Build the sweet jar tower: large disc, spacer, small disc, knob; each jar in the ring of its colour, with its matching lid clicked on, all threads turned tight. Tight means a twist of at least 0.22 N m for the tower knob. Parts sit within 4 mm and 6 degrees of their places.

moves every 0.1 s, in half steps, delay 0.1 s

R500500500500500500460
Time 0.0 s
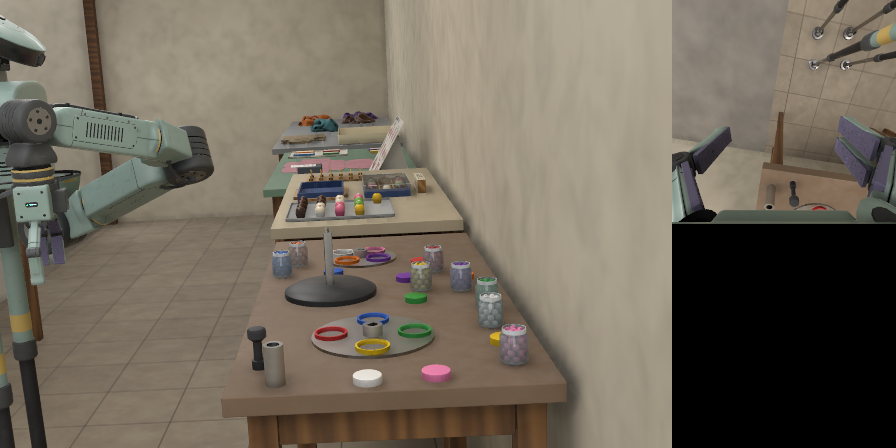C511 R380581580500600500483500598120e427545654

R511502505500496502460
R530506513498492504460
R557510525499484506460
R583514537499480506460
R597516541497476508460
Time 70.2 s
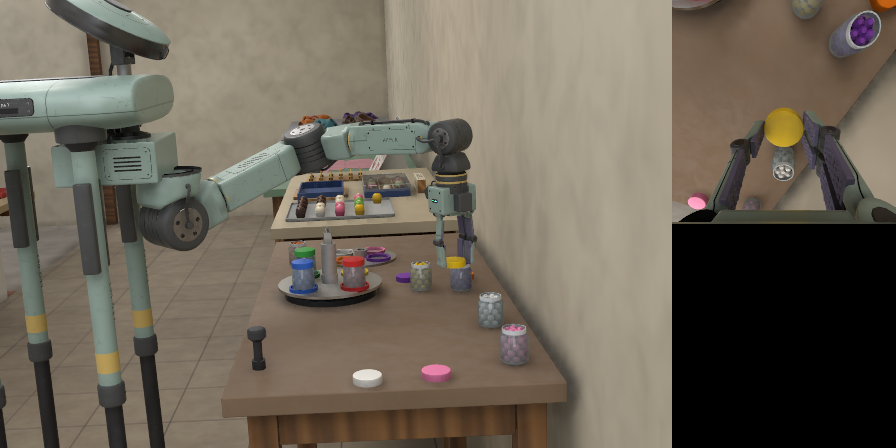C511 R555605676501600500588500548048e482552726

R468492608e441496561
R468492608e438500558
R467492611500500500500e438500554
R468498604e441504547
R472504590e452508538
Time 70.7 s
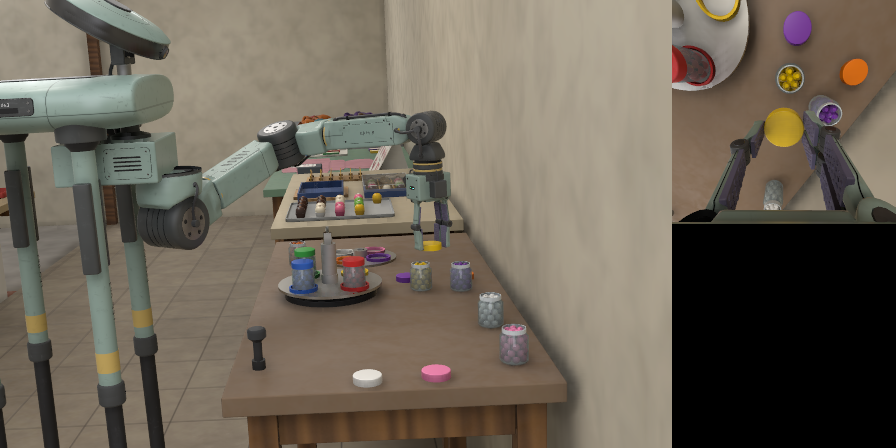C511 R546603705501600500588500548048e466551742

R482514567e467508526
R492520533
R497518508
R500508498
hold
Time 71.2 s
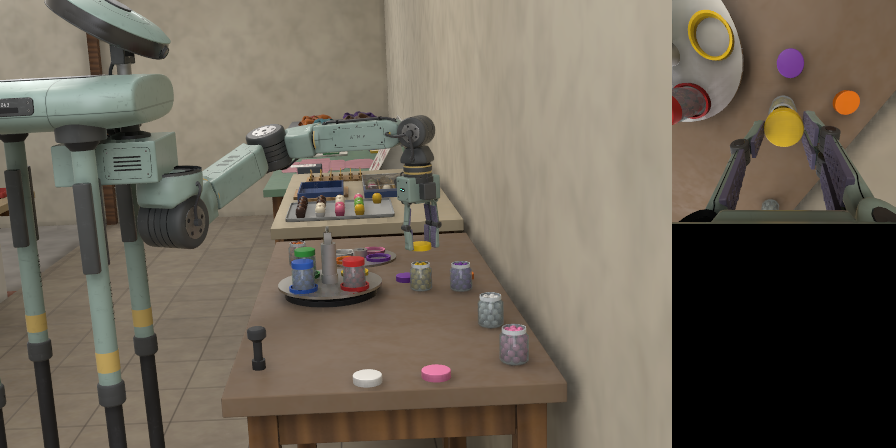C511 R543606716500600500588500548048e458553749

R500500500
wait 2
R500518498
R500538498
R500548498
R500544500
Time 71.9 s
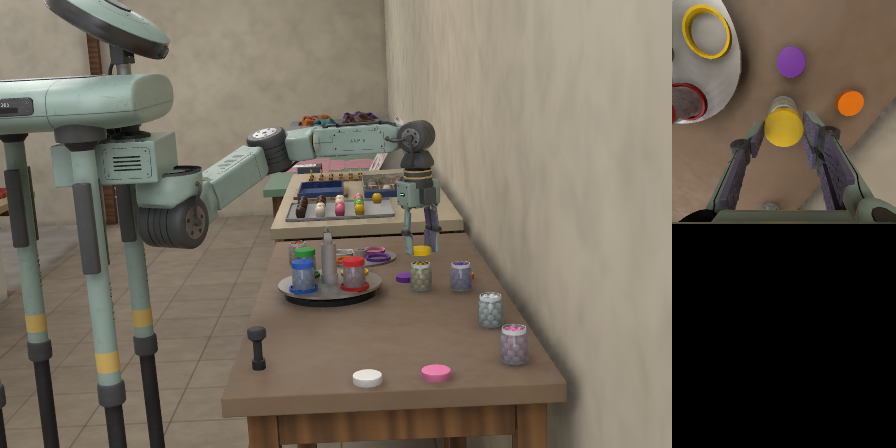C511 R543610716500600500588500548048e459555749

R500536500e498512504
R500530500
R498520500
R498518500
R498502500
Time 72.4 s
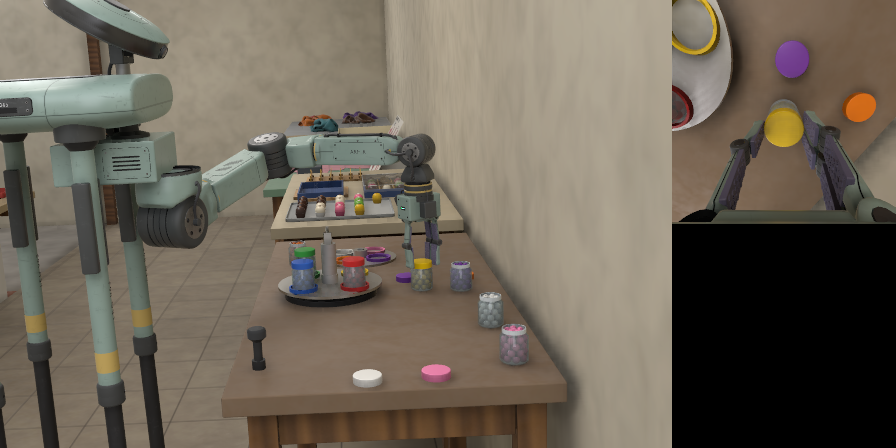C511 R543616716501600500588499548048e459558750

R498484500
R500464500
R500454498e501476492
R500468498e499480494
R500488500
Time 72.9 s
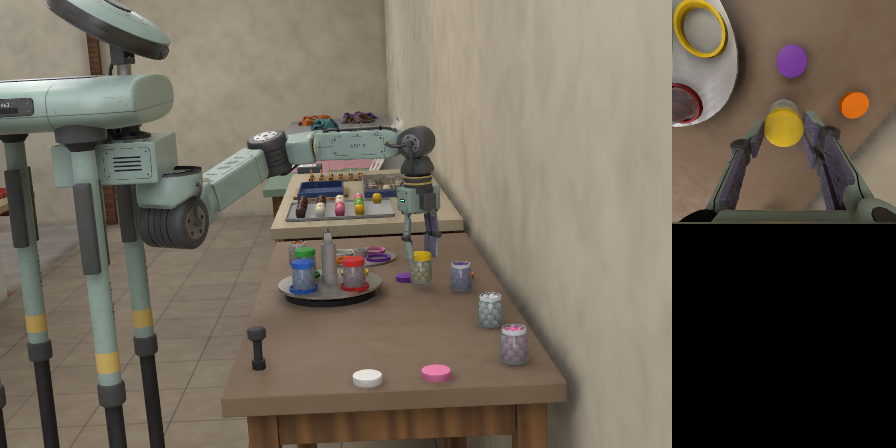C511 R543611716500600500588500548048e458556749

hold
hold
hold
R487494506500504500500
R467488512500508500500
R442480521500514500500
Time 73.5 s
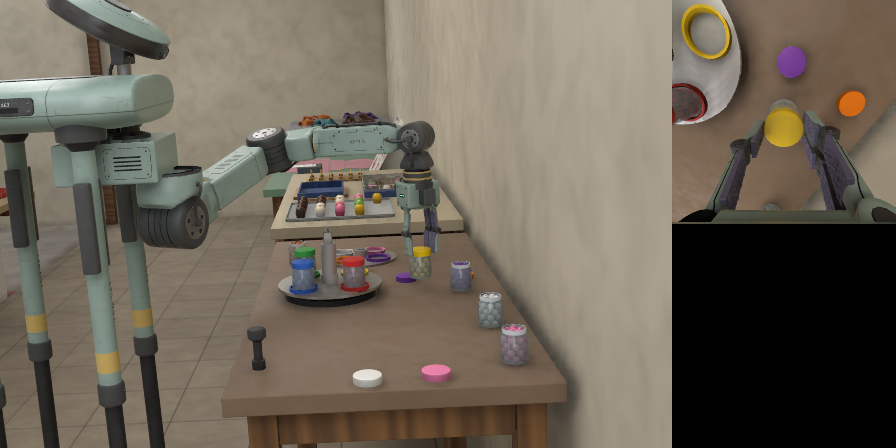C511 R542609716500600500588500547048e458555749

R421476527500516500500e425486531
R409478531500516502500e413488532
R403482533500516502500e409492529
R403490533498514502500e407500527
R407500531498512502500e408506523
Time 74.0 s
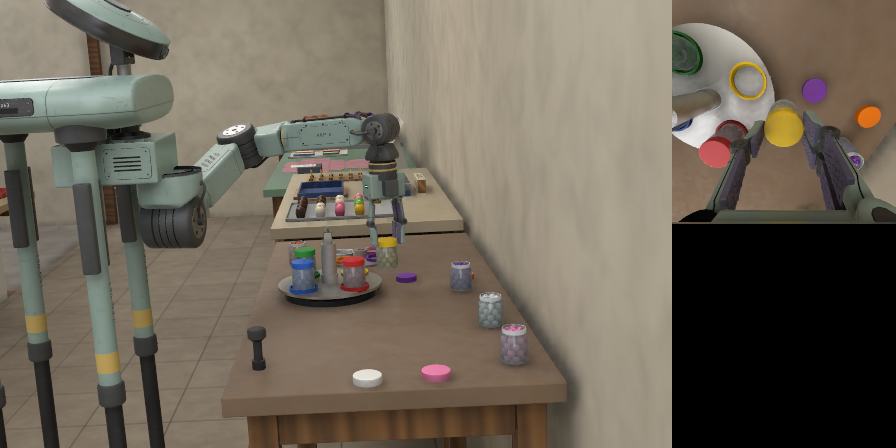C511 R521604723501600500594499535048e438552757

R424512525e425512517
R452524516e453514510
R477528509
R492526503
R500514500
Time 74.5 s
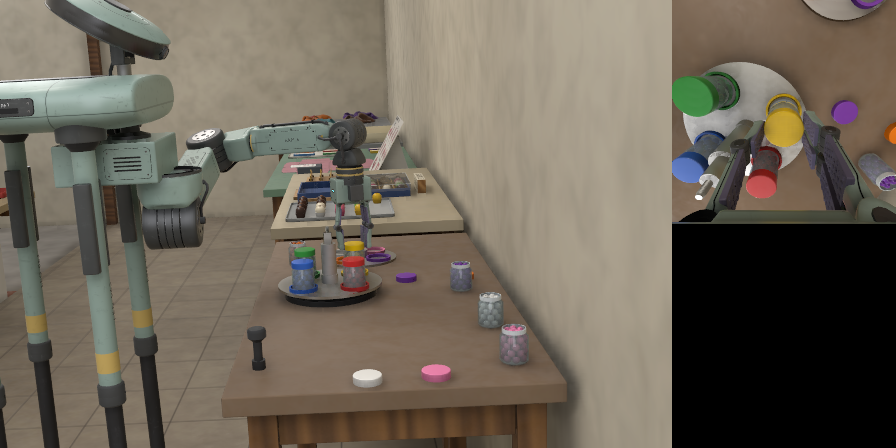C511 R505608729500600500596500530048e421555761

hold
hold
R500502500500500500515
hold
hold
